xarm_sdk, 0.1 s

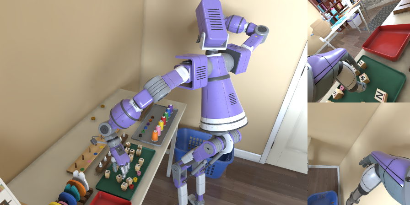R 452 -355 442, 0 0 -100, 100 0 0, 96, tips 15 -12 123, 21 106 124, 4 106 125, -13 107 122. L -62 666 62, 0 0 -100, 99 16 0, 26, tips 15 -19 125, 15 -75 126, 7 -44 74, -10 -40 66. Base. Camera -760 1061 893, 68 -55 -48, -59 -80 8
right.set_servo_cartesian([451.8, -355.2, 441.6, 179.8, 0.0, 90.1])
right.set_gripper_position(850)
right.move_thumb(14.9, -12.0, 123.1)
right.move_index(21.1, 105.6, 124.2)
right.move_middle(4.0, 106.3, 125.3)
right.move_ring(-12.5, 106.7, 121.6)
left.set_servo_cartesian([-62.3, 666.1, 62.0, -179.9, -0.2, 99.0])
left.set_gripper_position(231)
left.move_thumb(15.0, -18.6, 124.6)
left.move_index(15.5, -75.4, 125.8)
left.move_middle(6.6, -43.9, 73.8)
left.move_ring(-10.1, -40.0, 65.7)
base.move(0.0, 0.0, 0.0)

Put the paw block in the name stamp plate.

right.set_servo_cartesian([451.7, -355.2, 441.5, 179.8, 0.0, 90.1])
left.set_servo_cartesian([-61.9, 666.3, 46.9, -179.9, -0.2, 99.0])
left.set_gripper_position(153)
left.move_thumb(15.0, -24.4, 124.6)
left.move_index(14.5, -69.6, 125.8)
left.move_middle(6.6, -43.7, 73.3)
left.move_ring(-10.1, -40.0, 65.8)
base.move(0.0, -0.1, 0.0)
